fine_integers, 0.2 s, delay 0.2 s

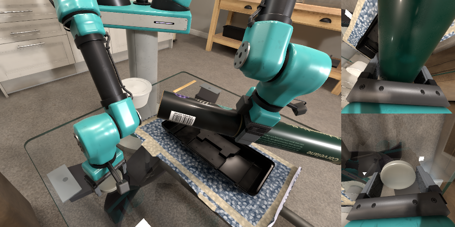R 707 4 14, 0 0 -100, 82 -57 0, 80. L 636 370 193, -16 -16 -97, 98 -11 -14, 72. Camera 975 165 502, -77 2 -63, -3 100 7
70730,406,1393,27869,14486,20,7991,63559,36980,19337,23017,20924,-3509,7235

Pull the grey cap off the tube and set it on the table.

70728,407,1939,27876,14493,6,8962,63565,36998,19390,23035,20946,-3471,6270
